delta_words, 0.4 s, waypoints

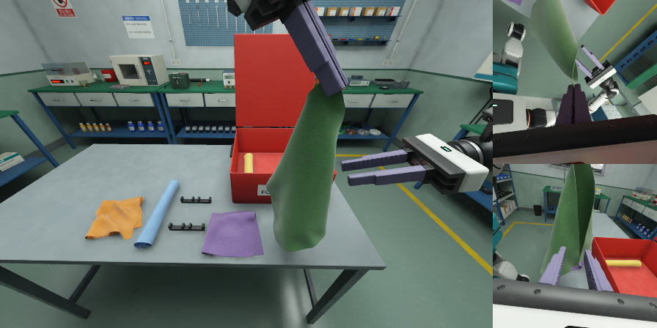R 230 228 281, -93 34 17, 18 0 98, 39. L 131 47 268, 60 76 -25, 64 -26 72, 2. Base. Head 0 36. Camera 1317, 0 59 81, 100 0 0

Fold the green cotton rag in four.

R left 13 up 19 away 25 tipleft 1 L right 0 tipaway 0 close 2 B500500500 E500501
